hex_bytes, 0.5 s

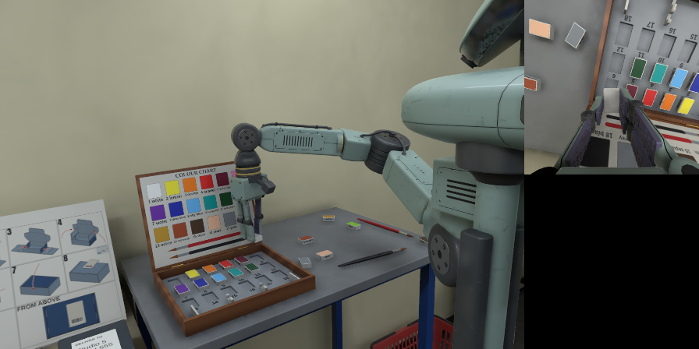R -43 333 899, 1 100 -1, -73 1 -68, 24. Base. Camera 422, -1 20 98, 100 6 0

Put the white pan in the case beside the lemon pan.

77DDC78257EA7F998FE1F800800800
